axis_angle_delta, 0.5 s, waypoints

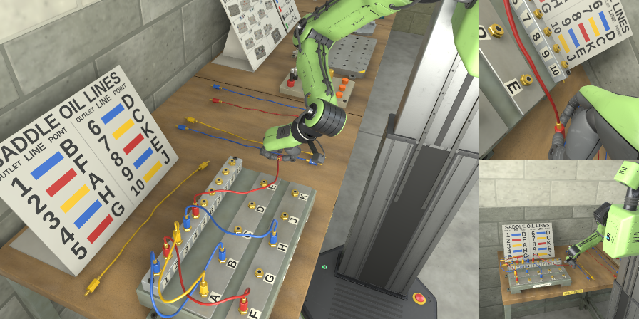R 123 -383 70, -41 2 -91, 11 -99 -7, 2, tips 18 34 106, 19 58 108, 7 44 67, -10 41 59. Base. Camera 860 -228 706, -71 -26 -65, -36 93 3

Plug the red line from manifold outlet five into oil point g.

position: 10.2 8.8 4.1; rotation: 0.53 -0.77 0.36 23.2; gripper: 0.0; thumb: 0.1 1.9 -1.1; index: 0.3 -1.9 -1.3; middle: 0.0 0.0 -0.4; ring: 0.0 0.1 -0.3
base: 0.0 0.0 0.0
